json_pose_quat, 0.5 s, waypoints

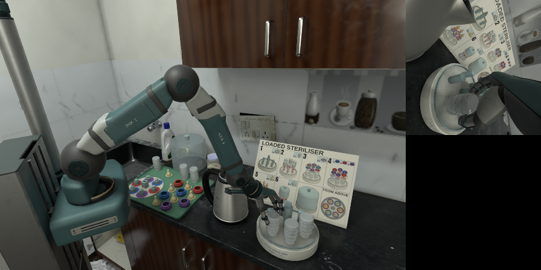R 626 -117 129, 12 -39 -91, 95 30 0, 54, tips 15 12 125, 24 81 125, 7 82 125. Base. Camera 164 -662 752, 33 86 -38, 92 -38 -7
{"arm": {"position": [0.626, -0.117, 0.129], "rotation": [0.168, 0.578, 0.789, -0.123], "gripper": 0.054, "thumb": [0.015, 0.012, 0.125], "index": [0.024, 0.081, 0.125], "middle": [0.007, 0.082, 0.125]}, "base": [0.000, 0.000, 0.000]}

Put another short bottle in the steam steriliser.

{"arm": {"position": [0.617, -0.103, 0.196], "rotation": [0.165, 0.573, 0.794, -0.119], "gripper": 0.057, "thumb": [0.015, 0.011, 0.125], "index": [0.024, 0.083, 0.125], "middle": [0.007, 0.083, 0.125]}}
